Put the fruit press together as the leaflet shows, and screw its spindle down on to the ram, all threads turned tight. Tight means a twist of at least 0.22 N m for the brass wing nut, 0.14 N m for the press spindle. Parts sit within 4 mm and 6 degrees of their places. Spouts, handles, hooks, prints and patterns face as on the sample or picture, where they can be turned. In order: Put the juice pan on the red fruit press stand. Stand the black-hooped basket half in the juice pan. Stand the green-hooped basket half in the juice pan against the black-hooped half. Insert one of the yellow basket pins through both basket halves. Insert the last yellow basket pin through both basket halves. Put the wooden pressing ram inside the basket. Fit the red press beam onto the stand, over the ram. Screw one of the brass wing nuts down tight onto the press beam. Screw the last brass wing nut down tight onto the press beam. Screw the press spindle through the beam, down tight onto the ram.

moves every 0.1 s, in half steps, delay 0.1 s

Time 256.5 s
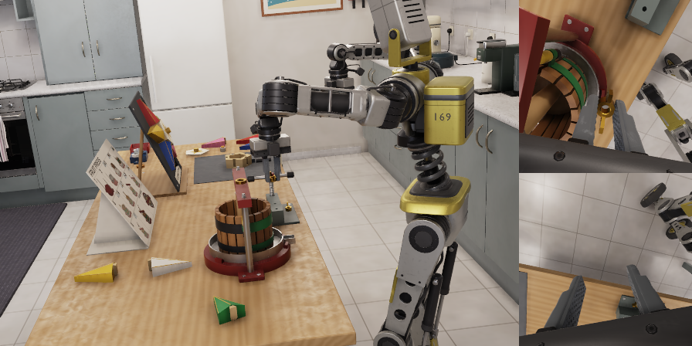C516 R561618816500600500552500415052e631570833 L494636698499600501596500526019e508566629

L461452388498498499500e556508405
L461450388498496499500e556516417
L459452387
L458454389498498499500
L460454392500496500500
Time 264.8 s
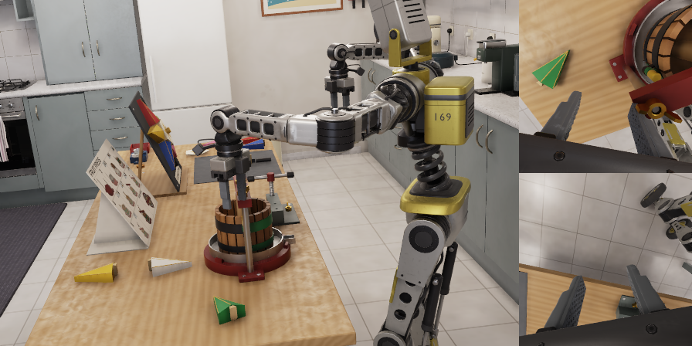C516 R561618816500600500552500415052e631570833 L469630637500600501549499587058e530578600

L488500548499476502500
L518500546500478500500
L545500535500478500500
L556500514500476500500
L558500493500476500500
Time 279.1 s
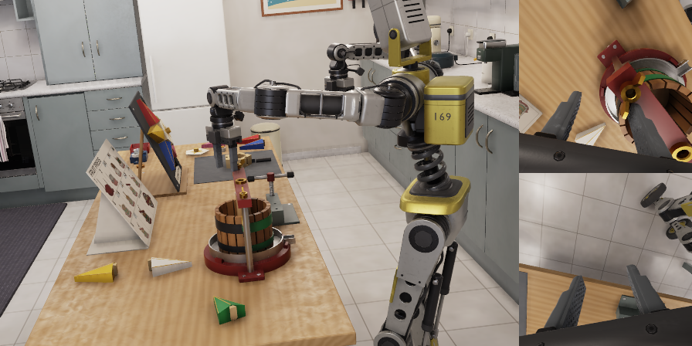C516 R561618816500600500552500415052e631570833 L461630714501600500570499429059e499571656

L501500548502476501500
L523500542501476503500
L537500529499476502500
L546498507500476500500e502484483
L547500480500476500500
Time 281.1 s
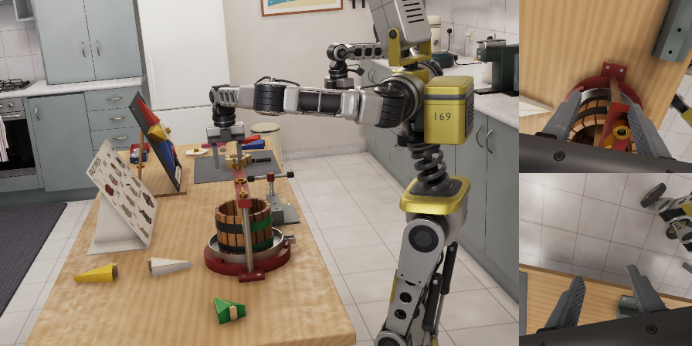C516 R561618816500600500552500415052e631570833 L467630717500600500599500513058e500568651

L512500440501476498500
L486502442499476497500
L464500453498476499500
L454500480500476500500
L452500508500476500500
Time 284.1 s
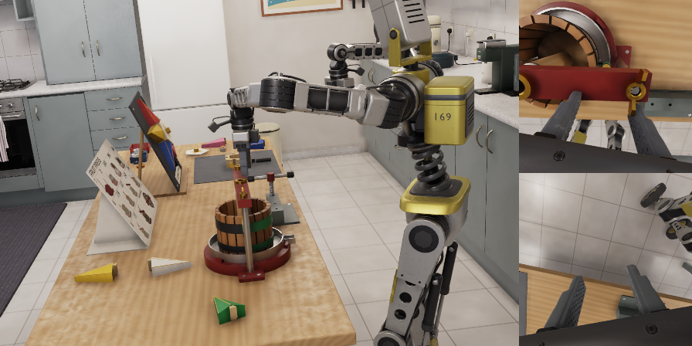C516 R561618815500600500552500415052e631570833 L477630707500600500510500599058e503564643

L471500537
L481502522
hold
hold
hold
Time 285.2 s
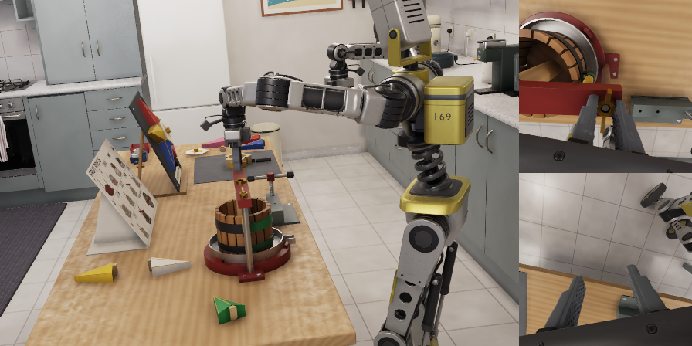C516 R561618816500600500552500415052e631570833 L472631713500600500510500599019e501564649

L500500500500524500500
L498500499500570500500
L498500499501600498500
L500500500501606498500e499504497
L500500500500608500500
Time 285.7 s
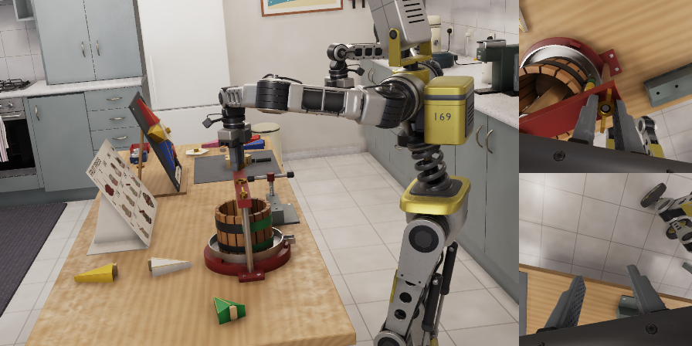C516 R561618816500600500552500415052e631569833 L472631713500600500568500573019e501566648

L500500500500610500500
L500500500500608500500
L500500500501608498500
L500500500501610498500
L500500500500610500500e500502500
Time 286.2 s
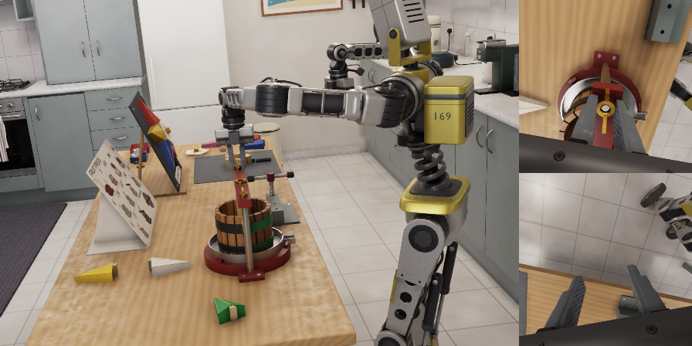C516 R561618816500600500552500415052e631569833 L471631713500600500599500489021e501568648

L502500501500586500500
L502500501500540500500
L502500501501512498500
hold
hold
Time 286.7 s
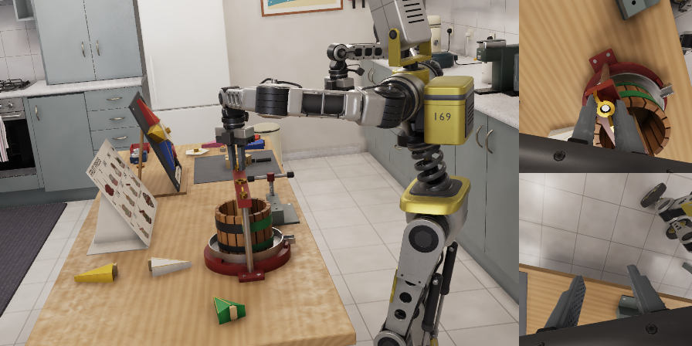C516 R561618816500600500552500415052e631570833 L471631713500600500583500444020e501569647

L500500500500502500524
hold
hold
hold
L500500500
hold
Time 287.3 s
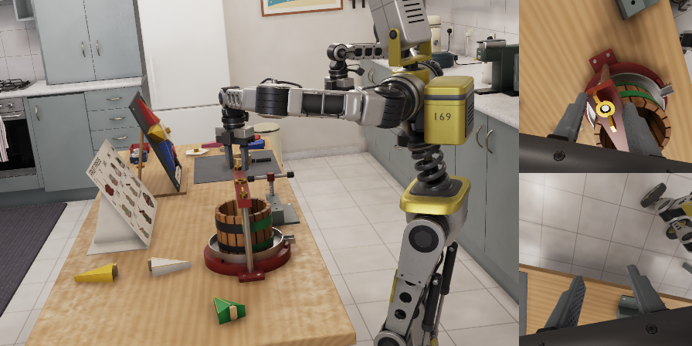C516 R561618816500600500552500415052e631570833 L471631713500600500582500443044e501569647

hold
L500480500
L502460501
L504454509500490500500
L506460522500478500500
L514478542500458500500
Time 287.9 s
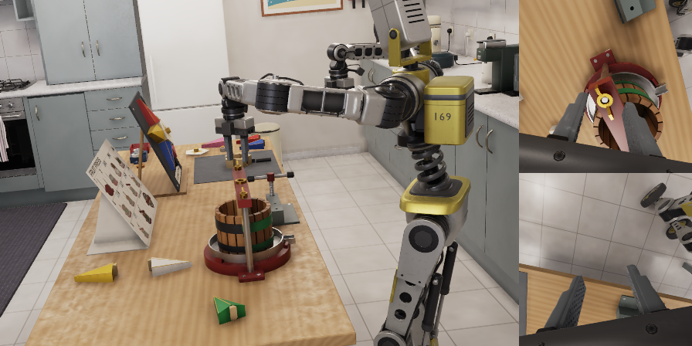C516 R561618816500600500552500415052e631570833 L472622715500600500587500450044e501565649

L521502559500438500500
L527514572500424500500
L528514579500416500500e500488571
L529514581500414500500
L530514582500412500500
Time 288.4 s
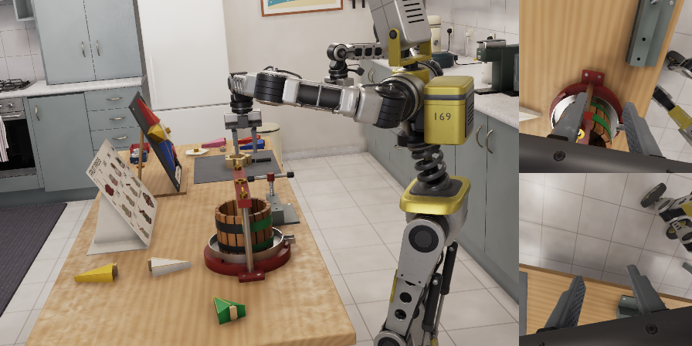C516 R561618816500600500552500415052e631569833 L479624735500600500598500519044e501563667

L531516581500412500500
L529514581501414503500
L529514581501414503500
L530514580502412501500
L530514580502412501500
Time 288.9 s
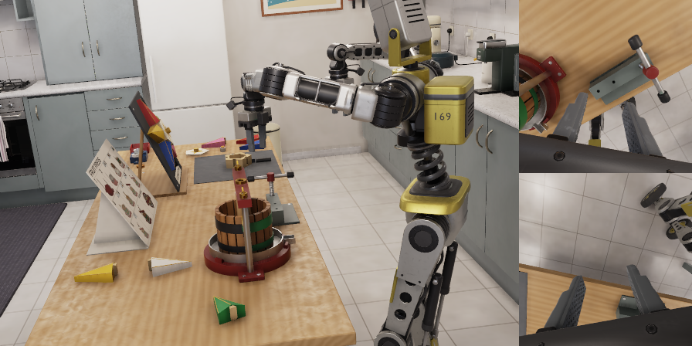C516 R561618816500600500552500415052e631570833 L488628758500600500552500586044e506564688

L530516580500416500500
L525526571500426500500
L521542557502438501500
L511564535502462501500
L503580515500484500500
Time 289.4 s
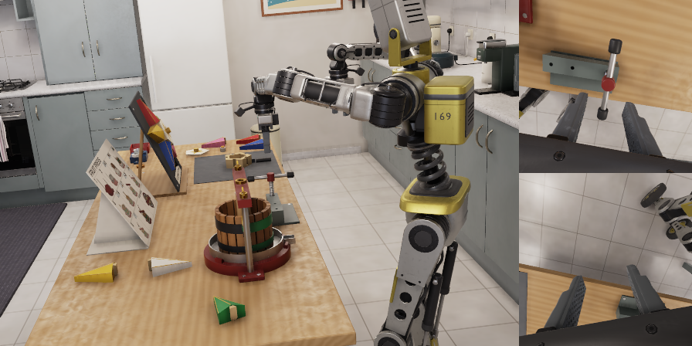C516 R561618816500600500552500415052e631570833 L494638774500600500492500600044e515572706

L501570503
L500546500502500501500
L500522500
hold
hold
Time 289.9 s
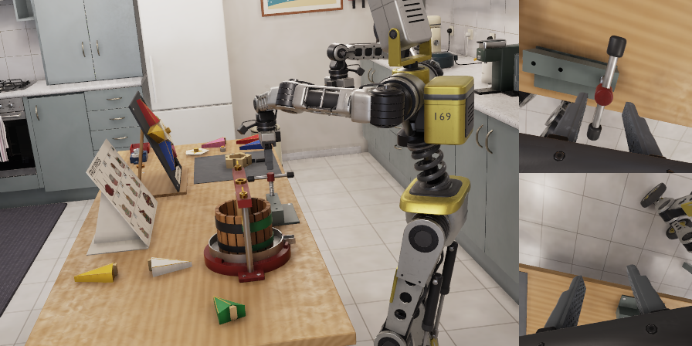C516 R561618816500600500552500415052e631570833 L494650775500600500490500600044e515579708

hold
L501516498
L504532497500502500500
L504544497
L502546501
L500540500
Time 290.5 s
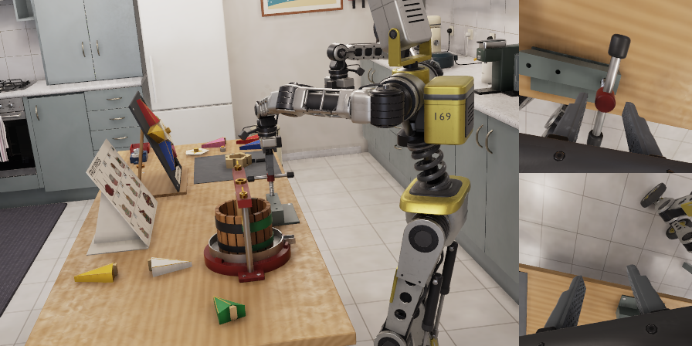C516 R561618816500600500552500415052e631570833 L495656775500600500491500600044e515582708

L500532500
hold
L500504500
L500500500
L500500500500500500460
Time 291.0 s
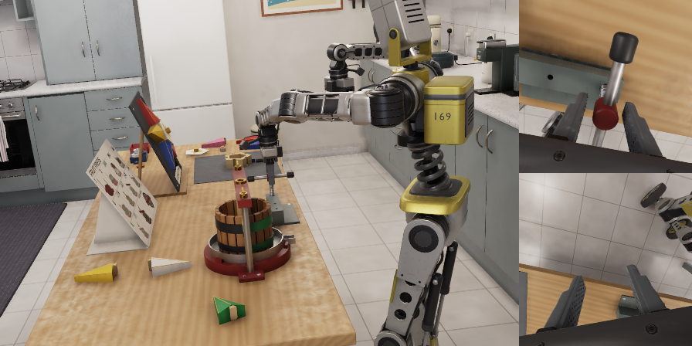C516 R561618816500600500552500415052e631570833 L495662775500600500491500600044e516586709

L500500500498500499460
L500500500500500500460
L500500500500500500500
L500500500
hold
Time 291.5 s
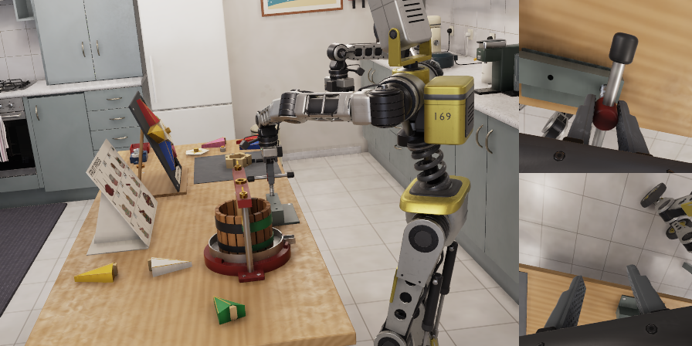C516 R561618816500600500552500415052e631570833 L495663775500600500491500600025e517587709

hold
L500482500
L500458500
L501430498
L500412491
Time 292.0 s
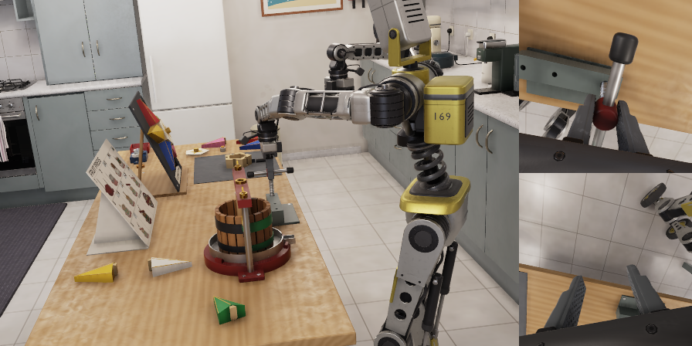C516 R561618816500600500552500415052e631570833 L495654774500600500491500600025e515581708

L502416462e470430454
L504432429e459424424
L506442405
L507442395
L506442387
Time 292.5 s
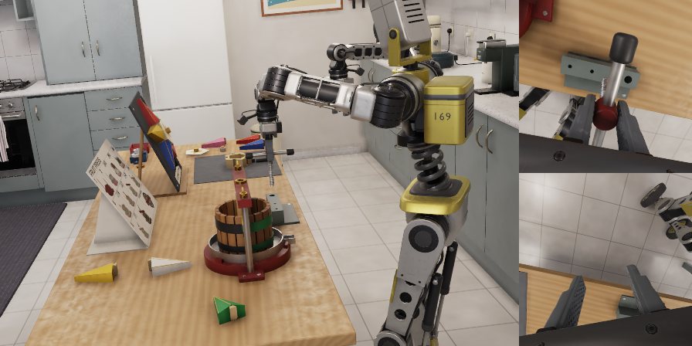C516 R561618816500600500552500415052e631570833 L496635755499600500491500600025e505562686

L504442386
L497444387
L489442390
L481442392
L474442393
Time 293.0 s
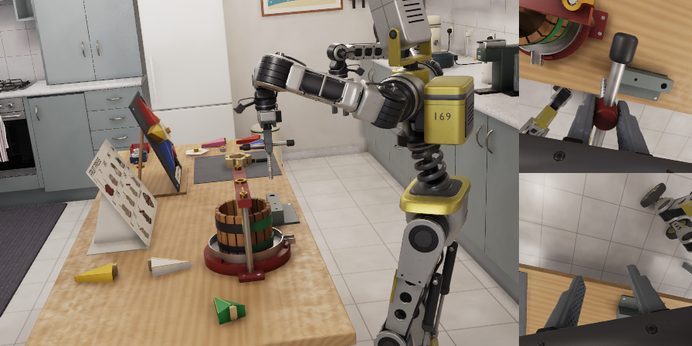C516 R561618816500600500552500415052e631570833 L494619724499600500491500600025e505552654

L466442395
L459442396e527496412
L452442399e528500422
L449444402e527504433
L450448407
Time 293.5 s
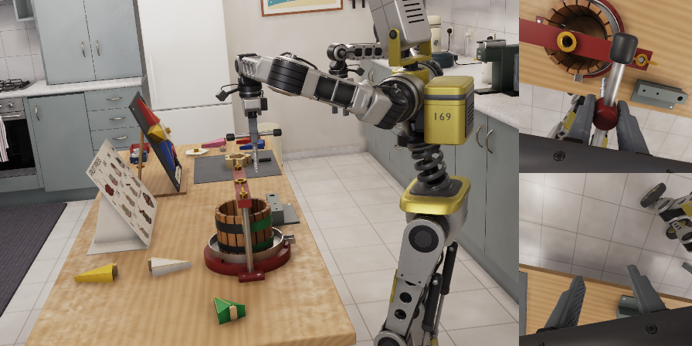C516 R561618816500600500552500415052e631570833 L483604696500600500491500600025e512552630

L454454416
L464470437
L474490456
L487512477
L495524493
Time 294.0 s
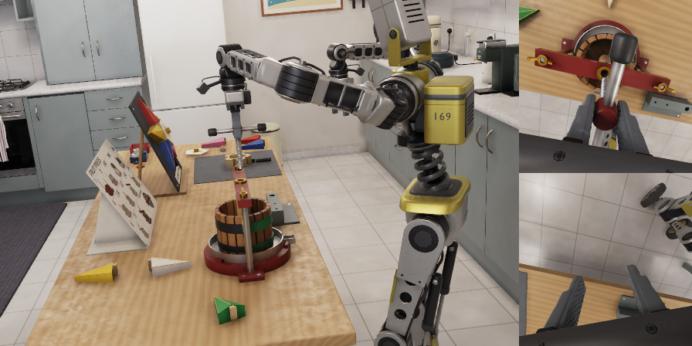C516 R561618816500600500552500415052e631570833 L475599681500600500491500600025e515555622

L498518499
hold
hold
hold
L499510502
L499524502
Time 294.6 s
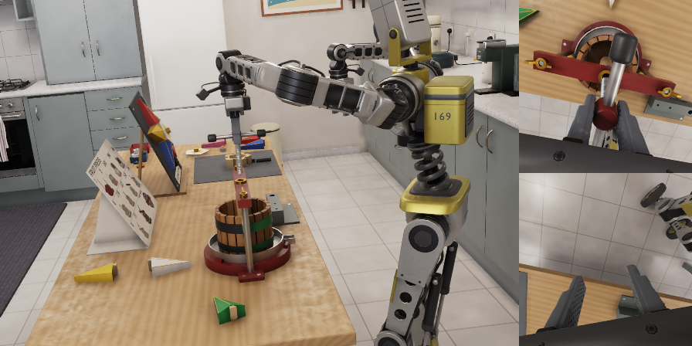C516 R561618816500600500552500415052e631569833 L474602681500600500491500600025e515556622

L500526500501502498500
L502522501
L502520501500500500500
L502518501500504500500
L500510500500534500500e501500498
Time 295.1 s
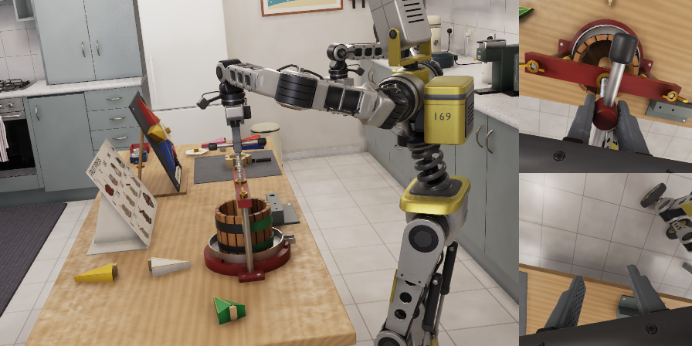C516 R561618816500600500552500415052e631569833 L474609681500600500492500600026e514559621

L500502500500566500500e500498500
L500502500500580500500
L500502500500582500500
L500502500500582500500
L500502500500582500500
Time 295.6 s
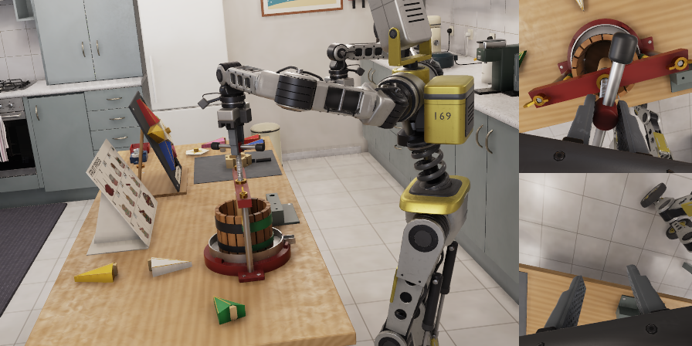C516 R561618816500600500552500415052e631569833 L474609681500600500547500588025e514560621

L500502500502582501500e501502498
L500502500502576501500
L500502500500546500500
L500502500500516500500
hold
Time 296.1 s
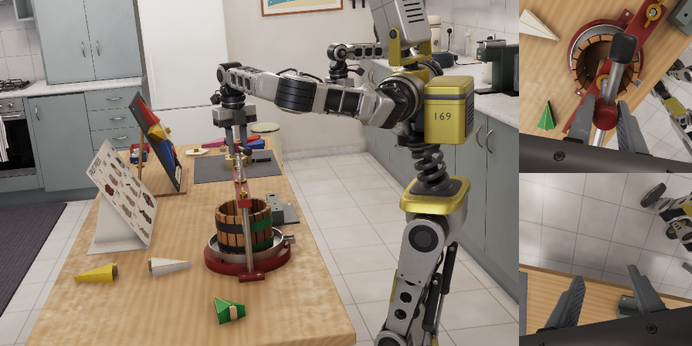C516 R561618816500600500552500415052e631569833 L474610681500600500592500540025e513561621

hold
L495502497500500500536
L488500496500500500540
L480500491500498500540
L480500491500498500540
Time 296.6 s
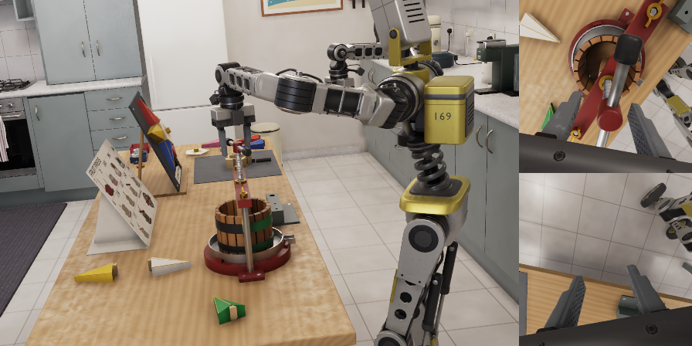C516 R561618816500600500552500415052e631569833 L473610680500600500592500538067e513561621

L480498491500500500540
L478498486500500500515
L486500467500492500500
L493502446500482500500
L485500440500480500500
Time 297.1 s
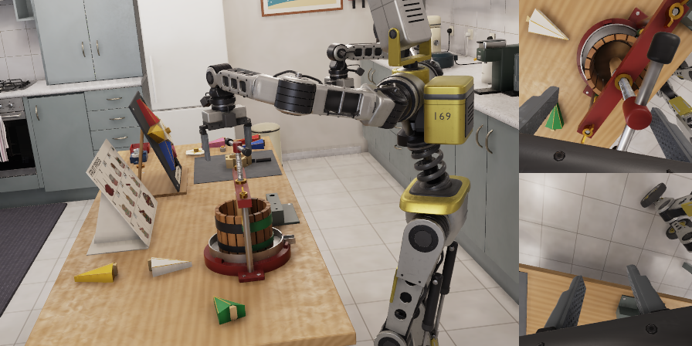C516 R561618816500600500552500415052e631569833 L468610673500600500589499545110e515563618

L472500451500480500500
L460502476499480502500
L456502497499480502500
L464502517500480500500
L473502533500478500500e479484539
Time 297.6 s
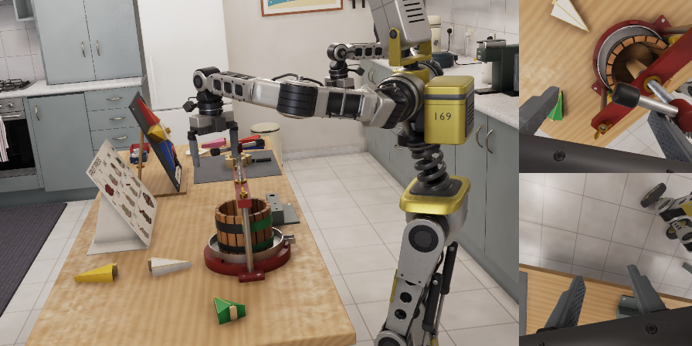C516 R561618816500600500552500415052e631569833 L458610667501600500579499561110e513563621

L487502541499478502500
L506500544500480500500
L533500536500480500500
L552500521502478501500
L557500499502480501500
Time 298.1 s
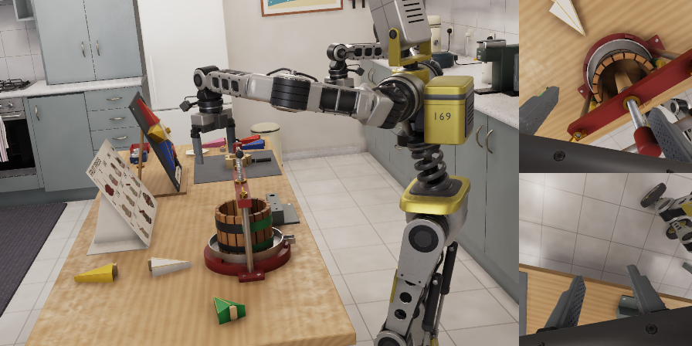C516 R561618816500600500552500415052e631569833 L463610676500600500565500576110e512561623

L556500480500480500500
L549500465498480499500
L539502453499480497500
L518502446501480498500
L497502446500480500500
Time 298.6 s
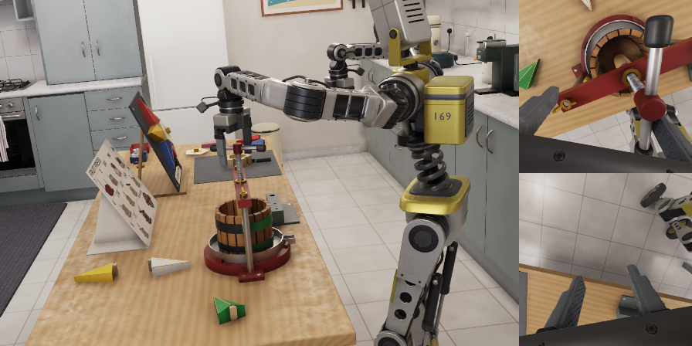C516 R561618816500600500552500415052e631569833 L474611668500600500551500586110e518564613

L476502460500480500500
L462502477500480500500
L458502498498480499500e482482524
L461502518498480499500e478478532
L471500532499478502500e477482533
